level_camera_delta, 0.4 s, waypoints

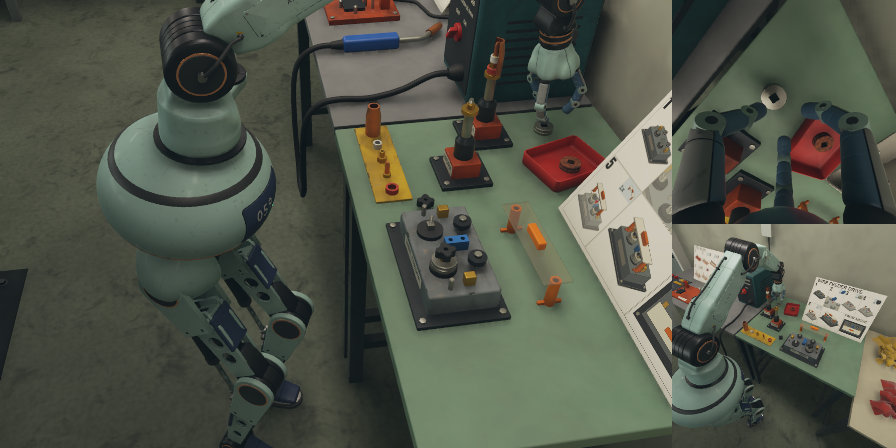R 431 761 1161, 16 99 2, 43 -5 -90, 46, tips 0 -31 146, 27 16 146, -27 16 146. Base. Camera 828, 0 68 73, 100 0 0

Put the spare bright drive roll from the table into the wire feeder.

R498503517501502505499t500500500i499500500m500499500 B500500500
